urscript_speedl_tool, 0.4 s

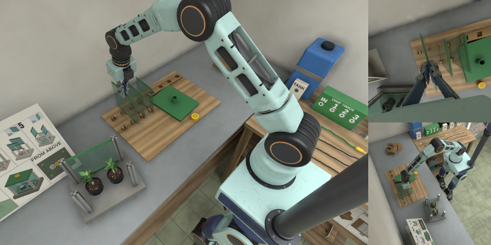R -219 680 688, -12 99 11, 69 0 72, 3. Base. Camera 869, 5 78 62, 100 -6 0

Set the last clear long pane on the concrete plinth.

speedl(in_tool([-0.053, -0.083, -0.159, 0.07, 0.01, -0.40]), a=5)
rq_move(255)
set_base([0.000, 0.000, 0.000])
